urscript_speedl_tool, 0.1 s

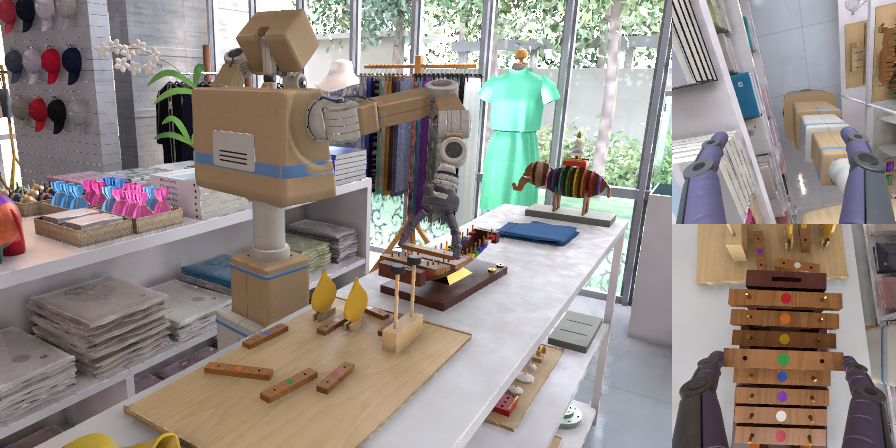R 224 382 1250, -26 92 -30, -76 0 65, 126, tips 0 -76 145, 0 75 146. L -147 243 2015, 0 100 0, 73 0 -69, 126, tips 0 75 146, 0 -74 147. Base. Camera 498, 0 25 97, 100 -1 0

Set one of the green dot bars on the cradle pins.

speedl(in_tool([-0.009, 0.003, 0.012, 0.00, 0.00, 0.00]), a=5) # right
rq_move(15) # right
set_thumb([0.000, 0.000, 0.000]) # right
set_index([0.000, 0.000, 0.000]) # right
speedl(in_tool([0.000, 0.000, 0.000, 0.00, 0.00, 0.00]), a=5) # left
rq_move(0) # left
set_thumb([0.000, 0.000, 0.000]) # left
set_index([0.000, 0.000, 0.000]) # left
set_base([0.000, 0.000, 0.00])
